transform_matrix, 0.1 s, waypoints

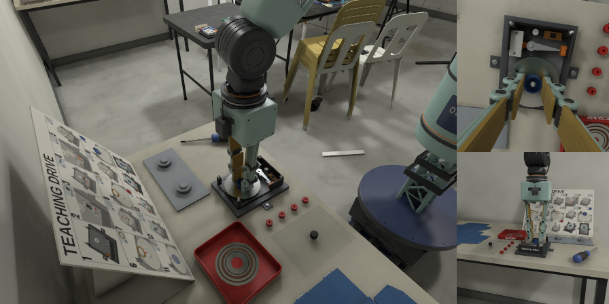R 905 -180 835, 0 0 -100, 0 100 0, 31. Base. Camera 1180 197 1360, -39 -62 -68, -84 55 -3
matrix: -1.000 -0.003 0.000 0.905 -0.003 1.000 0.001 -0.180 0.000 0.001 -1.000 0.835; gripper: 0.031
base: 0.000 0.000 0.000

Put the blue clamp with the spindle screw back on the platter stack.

matrix: -1.000 -0.001 0.000 0.905 -0.001 1.000 0.003 -0.181 0.000 0.003 -1.000 0.835; gripper: 0.022
